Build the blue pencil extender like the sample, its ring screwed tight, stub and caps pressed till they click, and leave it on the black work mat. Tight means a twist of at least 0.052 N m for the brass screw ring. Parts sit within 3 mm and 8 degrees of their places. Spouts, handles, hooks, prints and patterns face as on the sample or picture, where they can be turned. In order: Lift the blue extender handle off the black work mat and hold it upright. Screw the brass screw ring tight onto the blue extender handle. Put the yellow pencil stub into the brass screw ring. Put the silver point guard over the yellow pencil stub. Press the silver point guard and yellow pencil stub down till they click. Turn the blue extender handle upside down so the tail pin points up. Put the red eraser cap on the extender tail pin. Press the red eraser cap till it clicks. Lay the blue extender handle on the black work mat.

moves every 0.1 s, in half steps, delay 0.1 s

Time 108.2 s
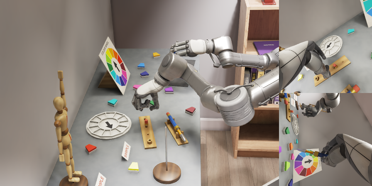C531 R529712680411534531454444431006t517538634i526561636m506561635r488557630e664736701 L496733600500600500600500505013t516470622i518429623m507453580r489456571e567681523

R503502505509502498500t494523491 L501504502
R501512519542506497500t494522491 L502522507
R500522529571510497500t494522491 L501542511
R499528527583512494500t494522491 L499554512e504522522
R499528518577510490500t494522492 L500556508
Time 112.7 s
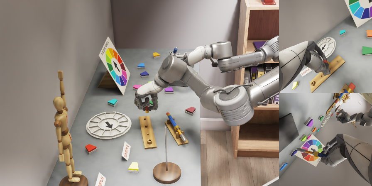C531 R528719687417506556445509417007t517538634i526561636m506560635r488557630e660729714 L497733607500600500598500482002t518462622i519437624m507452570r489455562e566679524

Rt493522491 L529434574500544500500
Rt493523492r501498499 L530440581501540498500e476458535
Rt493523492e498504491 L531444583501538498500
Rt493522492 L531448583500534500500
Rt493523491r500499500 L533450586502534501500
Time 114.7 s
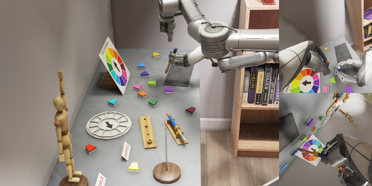C531 R528719687417506556445508417007t516538634i526561636m506560635r489556630e661729713 L525697689500600501507501400001t518462622i519437624m507452570r489455562e559652582

Rt493522491
Rt493522491
Rt493522491
Rt493522492
Rt493522492r500497498
Rt494522492
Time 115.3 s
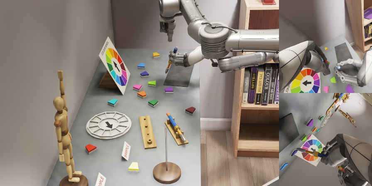C531 R529719687417506556445508417007t516537634i526561636m506560635r489556630e661729713 L525697689499600501506501400001t518462622i519437624m507452570r489455562e559652582

Rt494523492 L502498494
Rt494523492r500498499
Rt494523492i496482492
Rt494523492
Rt494523492 L503496497
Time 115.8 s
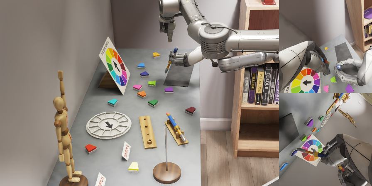C531 R529719687417506556445508417006t516537634i527560635m506560635r489556630e661729713 L525697688499600501506501400001t518462622i519437624m507452570r489455562e559652582

Rt494523491
R502498499499500498500t494523491
R502498499493500494500t494523491
R501498498488500491500t494523492i494482492
R501500496483500485500t494523492
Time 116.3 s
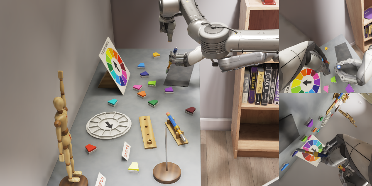C531 R529720688418511556445507417006t516537634i527560635m506560635r489556630e660728715 L525697688499600501506501400001t518462622i519437624m507452570r489455562e559652582

R502504499482500483500t494523492 L503500497
R502506499480500482500t494523491i499482492 L503504497501500498500
R502508501480500482500t494523491 L505510497502500499500
R502508501479500484500t494523491 L507514496
R500506500481500485500t494523491i496482492 L507516496502500499500
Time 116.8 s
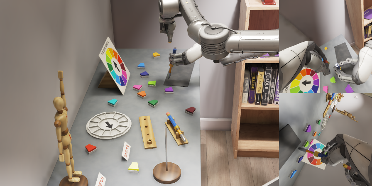C531 R529723688421533552445501416006t516537634i526560635m506559635r489555630e656722722 L525699688500600502506502400001t518462622i519437624m507452570r489455562e559654581

R501504498482500483500t494523491 L507516496
R501500498483500485500t494523491 L505512497502500499500
R501496498488500491500t494523491 L503508497
Rt494523491 L503504497
R502496499t494523491
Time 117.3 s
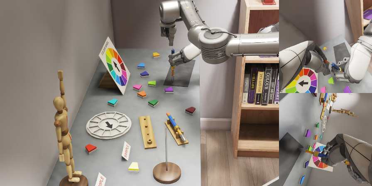C531 R529724688426549546445496416006t516537634i525560635m506559635r489555630e653718726 L526702688501600503506503400001t518462622i519437624m507452570r489455562e559656580

Rt494523491
Rt494523491
Rt494523491
Rt494523491
Rt494523491
Rt494523491
Rt494523491
R501498496t494523491
Rt494523491
Rt494523491
Rt494523491
Rt494523492
Rt494523492 L503498497504500501500
Rt494523491 L508500494512500508500
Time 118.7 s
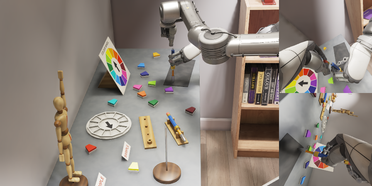C531 R529724688426549546445496416007t516537634i525560635m506559635r489555630e653718726 L526703688501600503506503400001t518462622i519437624m507452570r489455562e559657580

Rt494523491 L513504491521500514500
Rt494523491 L516506488524500517500
R501496496t494523491 L515506490527502516500
Rt494523491 L515506492527502516500
Rt494523491 L515508492525500515500e506550462
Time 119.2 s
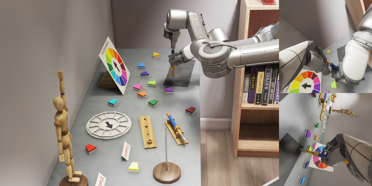C531 R529724688426549546445496416006t516537634i525560635m506559635r489555630e653718726 L528704687488597523504523403001t518462622i519437624m507452570r489455562e559668566

Rt494523491 L510508494514500508500
Rt494523491r500497499 L502506499
Rt494523491 L500502500502500501500
Rt494523491 L502500501
Rt494523491 L500498500
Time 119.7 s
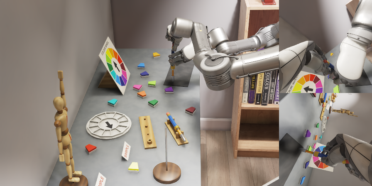C531 R529724688426549546445496416007t516537634i525560635m506559635r489555630e653718726 L529706688483593531503532405001t518462622i519437624m507452570r489455562e560673563

Rt494523491 L500498500496500499500
Rt494523491 L498498501486500490500
Rt494523491 L496498505476500483500
Rt494523491 L496498507470500479500
Rt494523491 L498498508468500481500
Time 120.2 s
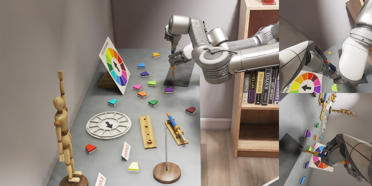C531 R529724688426549546445496417007t516537634i525560635m506559635r489555630e653718726 L528706688491598520505520402001t518462622i519437624m507452570r489455562e558663571

Rt494523491 L496498505468498481500
Rt494523491 L497498503472498482500
Rt494523492r500497498 L502502499482500489500
Rt494523492 L505506495
Rt494523491 L502504492
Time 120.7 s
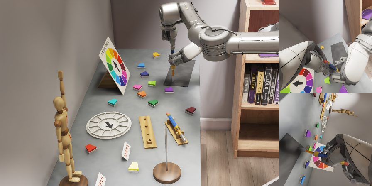C531 R529724688426549546445496417007t516537634i525560635m506559635r489554630e653718726 L528707689506600497506497400001t518462622i519437624m507452570r489455562e561656585

Rt494524491m500497498r500498499
Rt494524491
Rt494523491
Rt494523491
Rt494523491 L503498497
